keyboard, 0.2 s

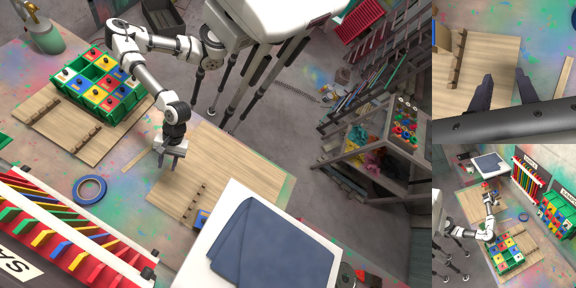R -19 727 186, -10 85 -52, -98 -1 17, 36. Base. Camera 1753, 21 91 36, 97 -22 0

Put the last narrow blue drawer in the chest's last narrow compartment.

> d17 f1 s23 k2 q8
